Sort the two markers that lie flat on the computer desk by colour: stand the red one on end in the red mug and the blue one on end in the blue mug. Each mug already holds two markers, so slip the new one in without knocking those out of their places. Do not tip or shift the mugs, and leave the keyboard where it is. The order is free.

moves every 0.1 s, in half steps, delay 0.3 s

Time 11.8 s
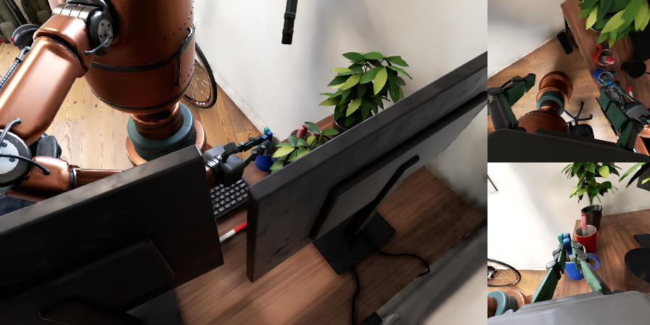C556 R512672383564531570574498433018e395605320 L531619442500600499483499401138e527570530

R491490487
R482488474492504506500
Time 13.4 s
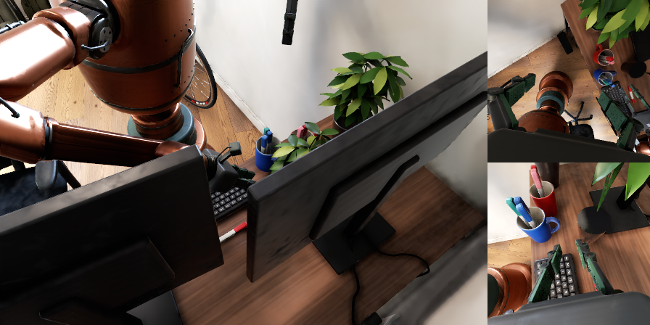C556 R507680356559577525555485418036e397576324 L531618442500600499483499401138e527570530

R478518442484504543500
R471520440486502544500
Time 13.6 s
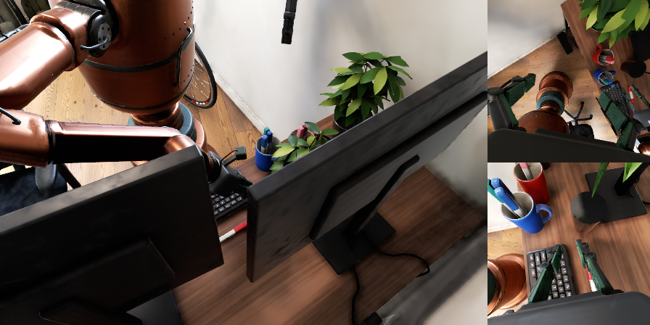C556 R504684351550585518555486418036e396583322 L530618442500600499483499401138e527570530

R466524441488504544500
R469528448491504541500
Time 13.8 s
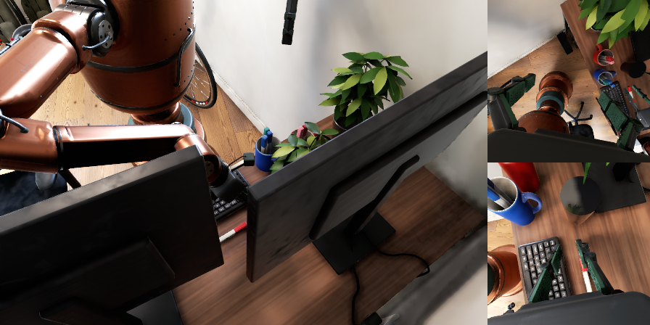C556 R503686346539591513555488417036e397589321 L531619442500600499483499401138e527570530

R474532460491504533500
R482526474494502521500
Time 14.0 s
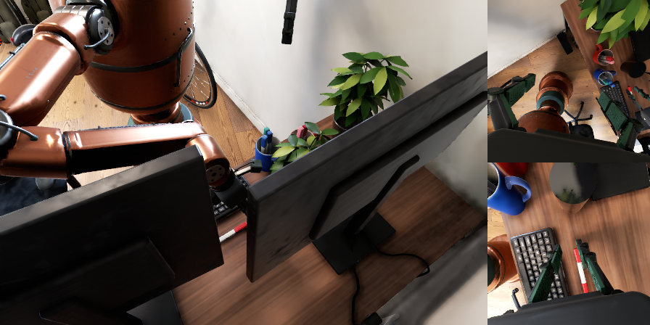C556 R501688340526596509556492417036e400594320 L531618442500600499483499401138e527570530

R491518487
hold
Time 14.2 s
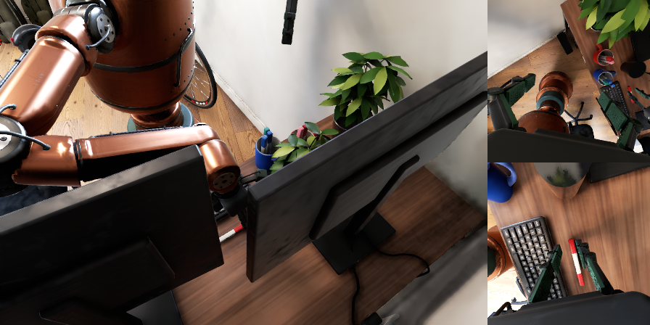C556 R497690335513599506555497417036e403599319 L531619442500600499483499401138e527570530

hold
hold
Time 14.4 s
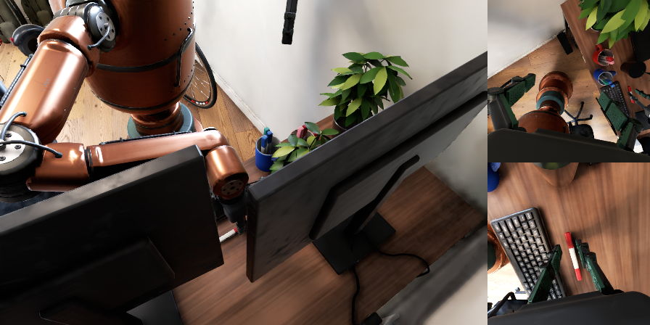C556 R495693332505600504555500416036e406603319 L531619442500600499483499401138e527570530

hold
hold
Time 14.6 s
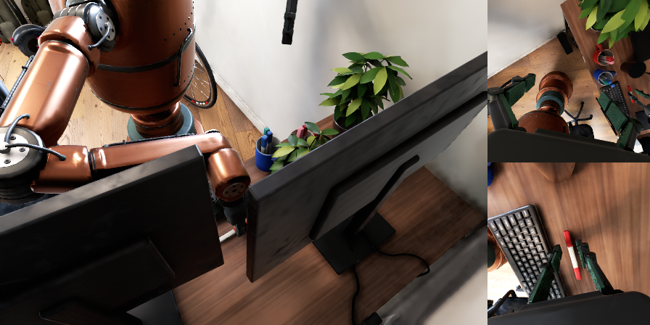C556 R495694332504600503555501416036e406604319 L531619442500600499483499401138e527570530

R503514503499502498493
R503528503499502498488
R501534502
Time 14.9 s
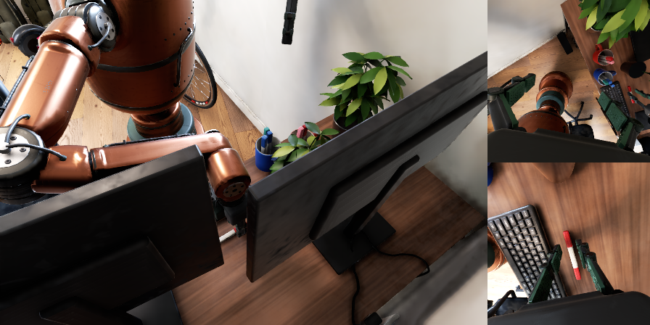C556 R495694332504600503555501416036e406604319 L531619442500600499483499401138e527570530

R501526498
R500516500
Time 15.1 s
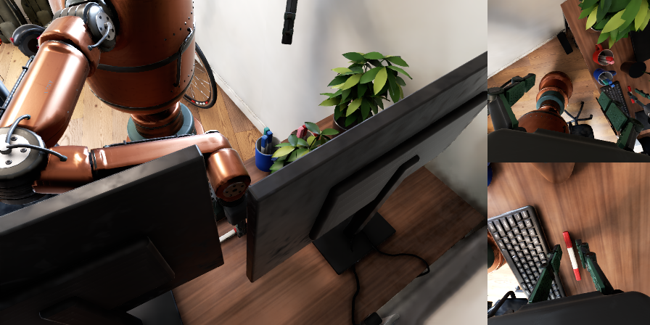C556 R495695332505600503554500416035e406605319 L531619442500600499483499401138e527570530

R499508502
R499504502
